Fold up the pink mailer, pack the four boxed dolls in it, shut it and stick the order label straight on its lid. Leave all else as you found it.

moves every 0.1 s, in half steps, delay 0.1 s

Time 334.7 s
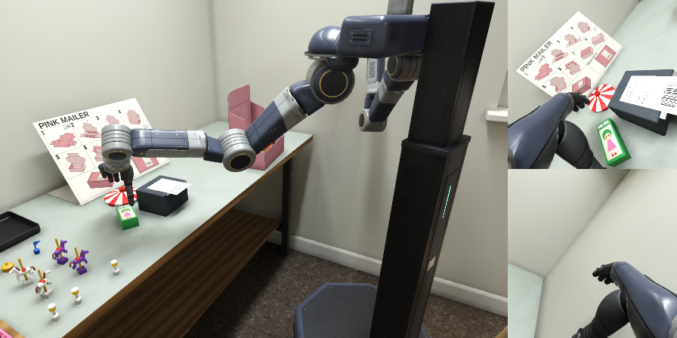C524 R583544636457576548449436557096t515488623i522606624m504606625r488606622l472604602e619593572 L407610461493599512550514415096t515520619i521386619m504385620r487385617l472388597e488580460

L495562510t500499500r500504502l500503502
L497574511t500494502i500502501m500502500
L497572508t500497502i500502502m500503502
L498558507t500497502i500504503m500504503r500503502l500503503
L500536506t500498502i500505503m500504503r500503502
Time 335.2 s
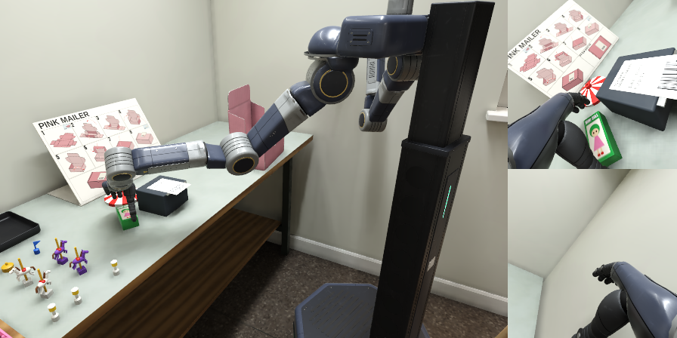C524 R583544636457576548449436557096t515488623i522606624m504606625r488606622l472604602e619593572 L405626464494599512550514415096t515516620i521387620m504387621r488389619l472391599e490582459

L501514501t500499501i500503501m500501500
Lt500492502i500506502m500502500
Lt500498500i500502501m500502500
Lt500495501i500504501m500503501r500505501l500503502
Lt500498501i500504502m500505502r500507501l500506503
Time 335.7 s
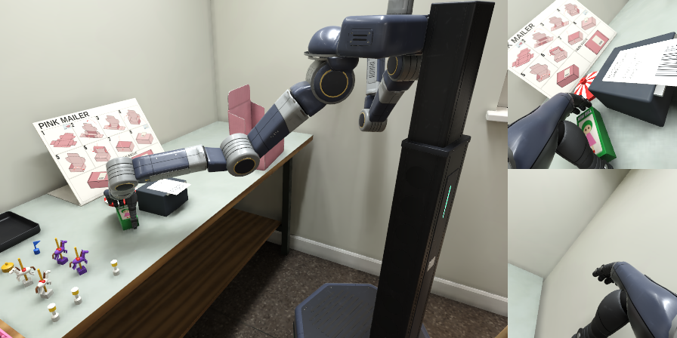C524 R583544636457576548449436557096t515488623i522606624m504606625r488606622l472604602e619593572 L405631464493599512550514415096t515511623i521394624m504391623r488392621l473395602e490583458

Lt500494502i500508502m500510502r500511501l500508504
Lt500494501i500509501m500509501r500505500l500502501
Li500505500r500504500l500502501
Lt500507498i500498500m500505500r500499500
Lt500491502i500503501m500502500r500501500l500504502
